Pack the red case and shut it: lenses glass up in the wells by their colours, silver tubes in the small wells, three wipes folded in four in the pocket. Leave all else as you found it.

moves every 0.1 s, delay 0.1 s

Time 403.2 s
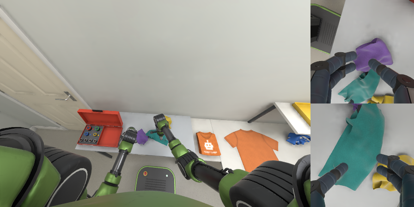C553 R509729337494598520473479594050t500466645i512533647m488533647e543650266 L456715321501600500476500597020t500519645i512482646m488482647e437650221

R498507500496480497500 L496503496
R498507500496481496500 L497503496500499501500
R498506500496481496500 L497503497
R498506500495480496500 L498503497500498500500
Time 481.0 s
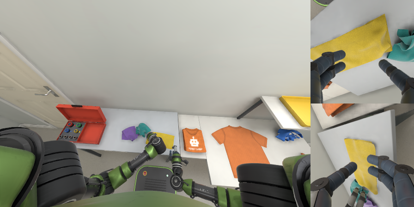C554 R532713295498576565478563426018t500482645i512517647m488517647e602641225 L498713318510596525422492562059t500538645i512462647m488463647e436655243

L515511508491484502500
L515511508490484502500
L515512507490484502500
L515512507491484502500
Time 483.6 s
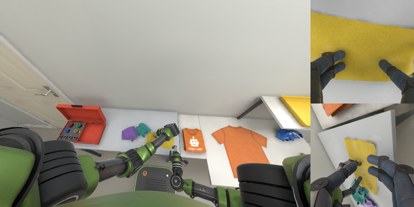C554 R532713295498576565478563426018t500482645i512517647m488517647e602641224 L510729323495600500402495517059t500538645i512462647m488463647e466651267

L499505499
L499506499
L499506499
L499506499
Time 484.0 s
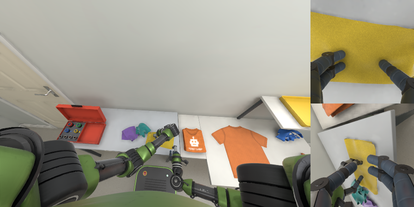C554 R532713295498576565478563426018t500482645i512517647m488517647e602641224 L510730323495600501402495517058t500538645i512463646m488463646e466650268

L499499499
hold
Lm500498501
hold
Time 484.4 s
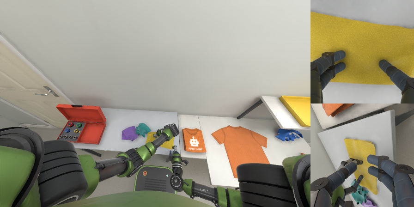C554 R532713295498576565478563426018t500482645i512517647m488517647e602641225 L510731324495600500402495517059t500538645i512463646m488463646e466650268

hold
hold
Lt500495500i500505500m500505500
hold
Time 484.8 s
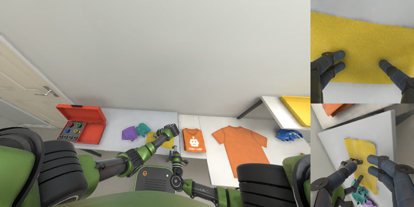C554 R530710294499576565478563426018t500482645i512517647m488517647e600638223 L508728323495600501402495518059t500538645i512462647m488462647e465648267

Lt500495500i500505500m500505500
Lt500495500i500505500m500505500
Lt500495500i500505500m500505500
Lt500495500i500505500m500505500
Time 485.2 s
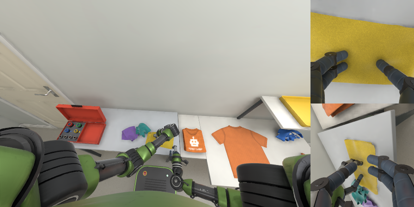C554 R532713295498576565478563426018t500482645i512517647m488517647e602641224 L510730323495600500402495517048t500533645i512468647m488467647e466650268

Lt500495500i500505500m500505500
Lt500495500i500505500m500506500
Lt500495500i500505500m500506500
Lt500495500i500505500m500506500
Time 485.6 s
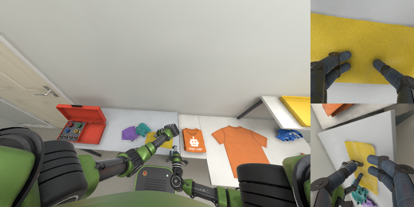C554 R532713295498576565478563426018t500482645i512517647m488517647e602641224 L510730323495600500402495517034t500526645i512474647m488474647e466650268

Lt500495500i500505500m500506500
Lt500495500i500505500m500506500
Lt500495500i500505500m500506500
L499500499t500495500i500505500m500506500
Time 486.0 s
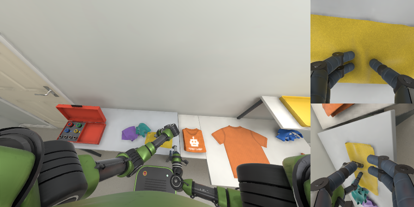C554 R532713295498576565478563426018t500482645i512517647m488517647e602641224 L510730323495600500402495517022t500520645i512480647m488481647e466650268

L499501499t500495500i500505500m500506500
L498502499t500495500i500505500m500506500
L498502499t500495500i500505500m500506500
L498502499t500495500i500505500m500506500
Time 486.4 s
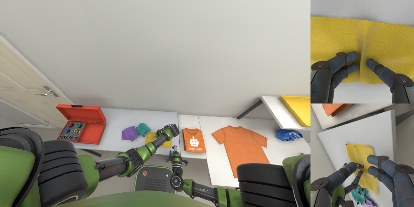C554 R532713295498576565478563426018t500482645i512517647m488517647e602641224 L510731323495600501402495517010t500514645i512486647m488488647e467650268

Lt500495500i500505500m500505500
Lt500494500i500505500m500505500
Lt500494500i500505500m500505500
L498501499t500494499i500505500m500505500
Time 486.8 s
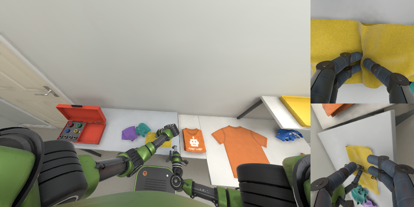C554 R532713295498576565478563426018t500482645i512517647m488517647e602641225 L510731324495600501402495517000t500509646i512491647m488494647e467650268

L498501499t500495499i500505500m500503500
Lt500498499i500506499m500501499
Li500507499
L498501499t500493497i500504498m500505498
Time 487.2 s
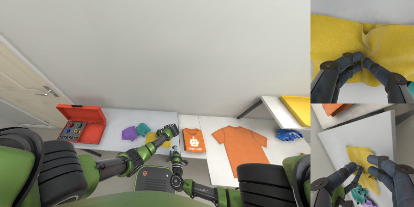C554 R532713295498576565478563426018t500482645i512517647m488517647e602641225 L510731324495600501402495517000t500509647i512494648m488494647e466650268

Lt500487494i500507496m500509496
Lt500482491i500511494m500513494
Lt500482491i500513494m500514494
L499501498
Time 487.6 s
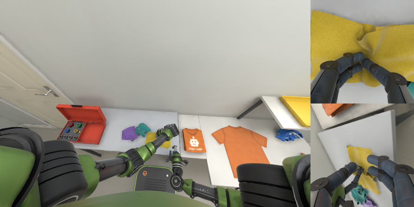C554 R532713295498576565478563426018t500482645i512517647m488517647e602641224 L510731323495600501402495517000t500507646i512495646m488494647e467650268

hold
hold
L499501499
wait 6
Lt500487493i500508496m500511495
Lt500503498i500493499m500495499
Lt500524501i500476501m500477501
Lt500528501i500471501m500471501
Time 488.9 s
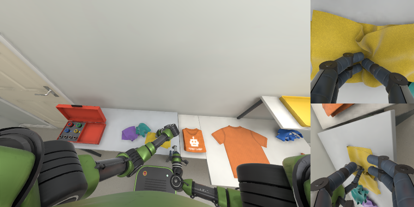C554 R532713295498576565478563426018t500482645i512517647m488517647e602641224 L510731323495600501402495517006t500513645i512489646m488490646e467650268

Lt500528501i500471501m500469501
Li500475499m500471498
Lt500507499i500480499m500476498
Li500485499m500482498
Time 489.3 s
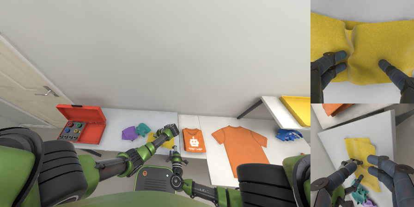C554 R532713295498576565478563426018t500482645i512517647m488517647e602641225 L510731324495600501402495517064t500540646i512459646m488457645e467650268

hold
Li500495500m500497500
Li500498501m500504501
Li500500501m500510502
Li500502501m500512502
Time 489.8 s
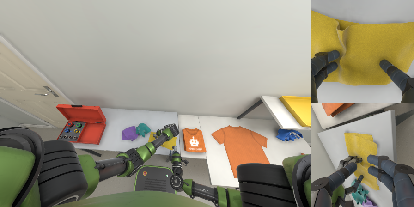C554 R532713295498576565478563426018t500482645i512517647m488517647e602641224 L510731323495600500402495517071t500540645i512453645m488450645e466650268

Li500503501m500512501
Li500504501m500510501
Li500504501m500508501
Li500505501m500506501
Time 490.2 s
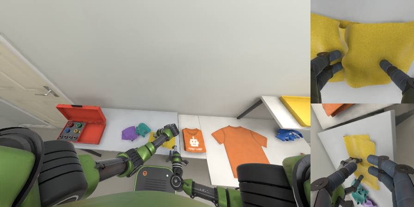C554 R532713295498576565478563426018t500482645i512517647m488517647e602641225 L510731324496600501402496517065t500540645i512456646m488460646e466650268

Li500505501
L497501499i500504501
Li500503501m500501501
L498501499
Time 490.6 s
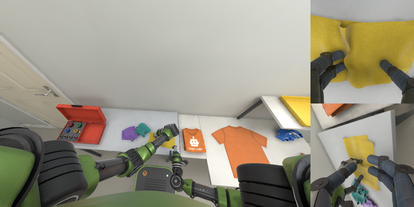C554 R532713295498576565478563426018t500482645i512517647m488517647e602641225 L510730324496600500402496517060t500540645i512460647m488465647e466651268

Li500502500m500499500
Li500502500m500498500
L498500499
Lm500497500
Li500501500m500497500
Lm500497500
Lm500497500
Li500500499
hold
Li500499500m500498500
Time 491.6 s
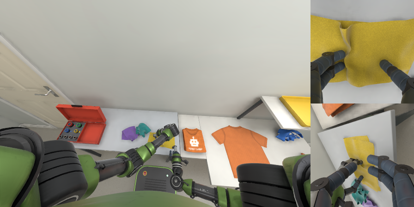C554 R532713295498576565478563426018t500482645i512517647m488517647e602641224 L510730323495600500402495517062t500540645i512462647m488461647e466650268

hold
hold
hold
L499501499
Li500499500
hold
L499502499
hold
hold
hold
L499502499i500498500
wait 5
L498502499500500499500
hold
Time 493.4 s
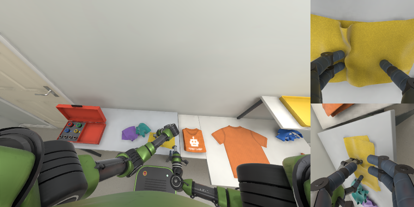C554 R532713295498576565478563426018t500482645i512517647m488517647e602641225 L510731324496600501402496517062t500540645i512461646m488461646e466651267

L498502499500500498500
L499502499500500498500i500498501
L499502499499500498500
L499502499499500498500
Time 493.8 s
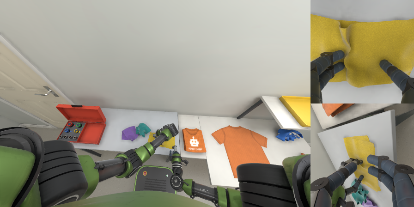C554 R532713295498576565478563426018t500482645i512517647m488517647e602641224 L510731323499600500402499517062t500540645i512461647m488461646e465651267

L498502499500500497500
hold
L498501499500500499500i500499500
Lm500501500
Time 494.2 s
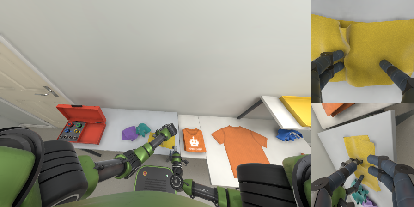C554 R532713295498576565478563426018t500482645i512517647m488517647e602641224 L510731323501600500402502518063t500540645i512460647m488460647e463651266

hold
L499502499i500501500
hold
Lt500501501
Li500501500
Lm500501500
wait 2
Lt500509500i500493500m500493500
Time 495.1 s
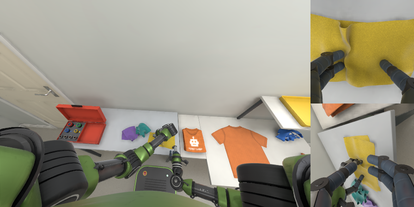C554 R532713295498576565478563426018t500482645i512517647m488517647e602641225 L510731324501600500402501518062t500540646i512461647m488461647e464651266

Lt500520500i500484500m500484500
L498501499500500500500t500530498i500478500m500478500
Lt500528497i500480499
Lt500520496i500484498m500488499
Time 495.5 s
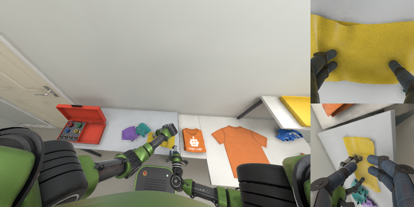C554 R532713295498576565478563426018t500482645i512517647m488517647e602641225 L510731324501600500402501518102t500563646i512444647m488444647e464651266

L499501499t500501500i500490498m500493499
Lt500491503i500502500m500502500
L499501499t500481504i500514502m500511501
Lt500475504i500521503m500519502
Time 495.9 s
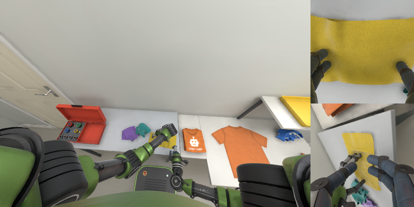C554 R530710294499576565478563426018t500482645i512517647m488517647e600638223 L508729323501600500402501518110t500566646i512438647m488440647e462649266

L499502499t500475503i500519502m500519502
Lt500484500i500512500m500512500
L499503499t500493499i500505499m500505499
L499503499i500503499m500503499
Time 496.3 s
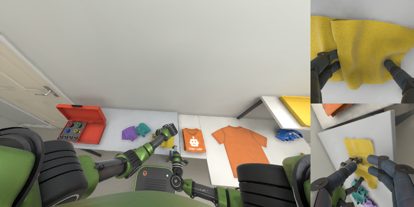C554 R532713295498576565478563426018t500482645i512517647m488517647e602641225 L510731324500600500402500518075t500547647i512454648m488456648e464651267

Lt500497499i500505499m500504499
Lt500498499i500504499m500503499
Lt500498499
Lt500498500i500502500m500502500
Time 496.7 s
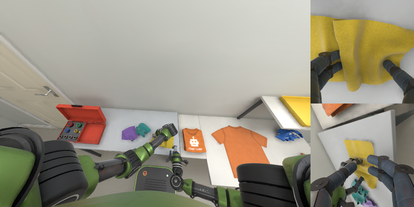C554 R532713295498576565478563426018t500482645i512517647m488517647e602641224 L510731323500600500402500518070t500546646i512459646m488460646e464651266

Li500502500m500502500
Lt500498500
L499498499i500501500m500501500
L499496499500500498500t500500499i500498500m500497500
L499492499t500503500i500495500m500494500
L498487499500500497500i500494500m500493500
L499484499501500497500i500495500
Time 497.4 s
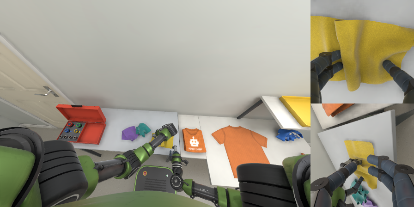C554 R530710294499576565478563426018t500482645i512517647m488517647e600638223 L508727323502600500402502518073t500547645i512456646m488457646e460649265

L499483499501500496500m500497500
L498483499501500496500t500501500
L498483499
L499484499500500497500
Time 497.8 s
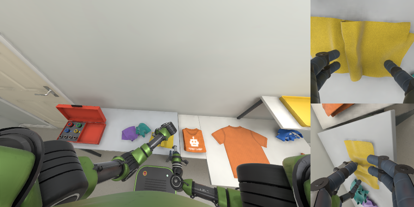C554 R532713295498576565478563426018t500482645i512517647m488517647e602641224 L510723323507600501402506518078t500548645i512453646m488453646e459653263

L499487499
L499491500500500498500
L499495500
hold
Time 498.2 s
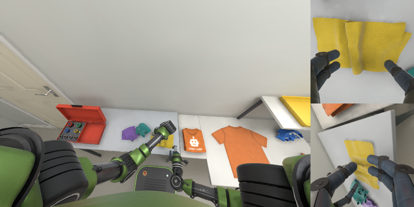C554 R532713295498576565478563426018t500482645i512517647m488517647e602641224 L510719323509600501402509518079t500549645i512453646m488453646e458653262

hold
hold
L501501499500499500500t500492500i500508500m500508500
L502502498500498501500t500488500i500512500m500512500
L504505497500497501500t500488500i500512500m500512500
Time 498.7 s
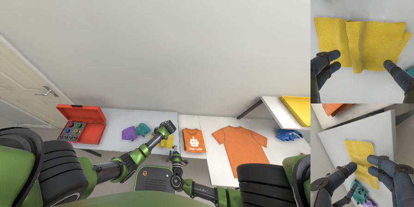C554 R532713295498576565478563426018t500482645i512517647m488517647e602641224 L510719323509600501402509517071t500545645i512456646m488456646e458653262

L505506497500496502500i500507500m500506500
L506508496499495502500t500494500i500505500m500505500
L507509496499494503500t500497500m500503500
L507510497499494503500t500495499i500504499m500504499
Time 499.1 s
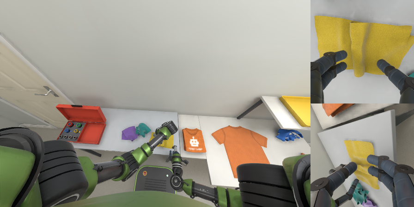C554 R532713295498576565478563426018t500482645i512517647m488517647e602641224 L512722322506600500401506511050t500534646i512466647m488466647e462652264

L506511497499495503500t500487497i500510498m500510498
L504512498t500497500i500502500m500502500
L502512498500499502500t500491498i500507499m500507499
L500511498t500506501i500497501m500497501
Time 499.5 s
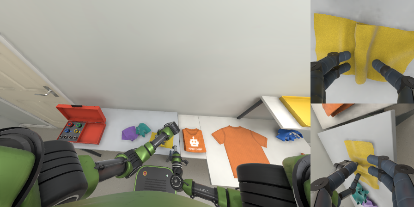C554 R530710294499576565478563426018t500482645i512517647m488517647e599638223 L512724321503600500400503507037t500526644i512472646m488472646e463648266

L500509499500500502500
L499507499t500507502
L499505499
hold
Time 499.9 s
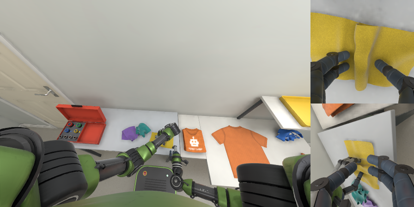C554 R532713295498576565478563426018t500482645i512517647m488517647e602641224 L514730322501600500400501506045t500532646i512470646m488470646e467650268

hold
hold
Lt500495499i500504500m500504500
hold
Lt500495500i500504500m500504500
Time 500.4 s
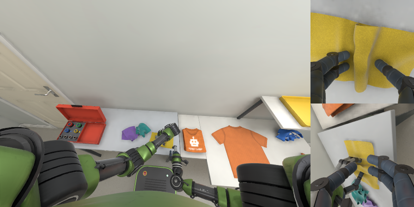C554 R532713295498576565478563426018t500482645i512517647m488517647e602641224 L514730322501600500400501506039t500529645i512472646m488472646e467650268

Lt500496500i500504500m500504500
Lt500496500i500504500m500504500
Lt500496500i500504500m500504500
Lt500496500i500504500m500504500
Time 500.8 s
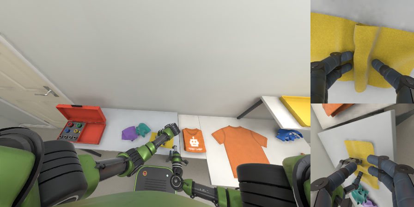C554 R532713295498576565478563426018t500482645i512517647m488517647e602641224 L514730321501600500400501506031t500525645i512476646m488476646e467650268

Lt500496500i500504500m500504500
Lt500496500i500504500m500504500
Lt500496500i500504500m500504500
Lt500496500i500504500m500504500
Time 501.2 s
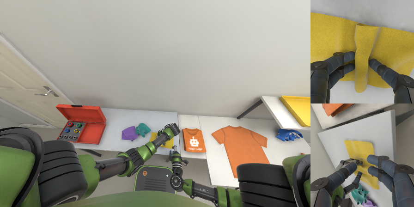C554 R532713295498576565478563426018t500482645i512517647m488517647e602641224 L514730321501600500400501506022t500520645i512481646m488481646e467650268

Lt500496500i500504500m500504500
Lt500496500i500504500m500504500
Lt500496500i500504500m500504500
Lt500496500i500504500m500504500
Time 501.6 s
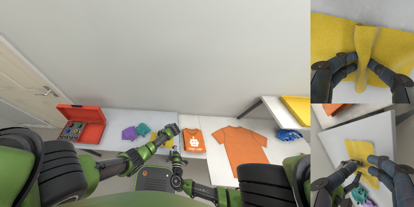C554 R532713295498576565478563426018t500482645i512517647m488517647e602641224 L514730321501600500400501506011t500514645i512486646m488486646e467650268

Lt500496500i500504500m500504500
Lt500496500i500504500m500504500
Lt500496500i500504500m500504500
Lt500496500i500504500m500504500
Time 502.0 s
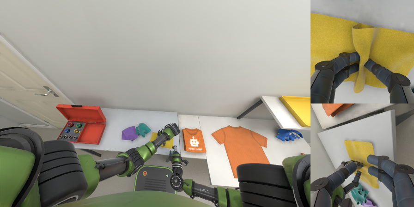C554 R532713295498576565478563426018t500482645i512517647m488517647e602641224 L514730321501600500400501506002t500510645i512490646m488490646e467650268

Lt500496500i500505500m500505500
Lt500495500i500505500m500505500
Lt500495500i500505500m500505500
Lt500494499i500506499m500506499
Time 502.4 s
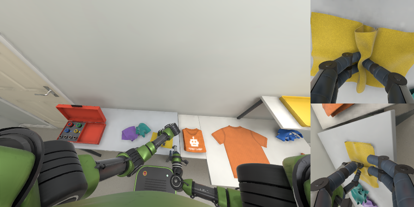C554 R532713295498576565478563426018t500482645i512517647m488517647e602641224 L514730321501600500400501506000t500508647i512493648m488493648e467650268

Lt500498499i500507499m500507499
Lt500490496i500508497m500508497
Lt500483492i500512494m500513494
Lt500478489i500515492m500516492
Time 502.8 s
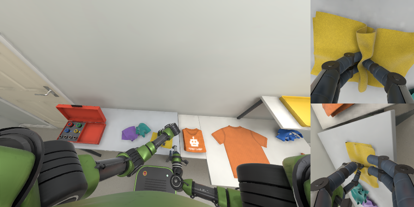C554 R532713295498576565478563426018t500482645i512517647m488517647e602641224 L514730322501600500400501506000t500508647i512495648m488494648e467650268

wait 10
L499498500500500499500
L499495500500500498500
L498491500500500496500
L498489499500500495500
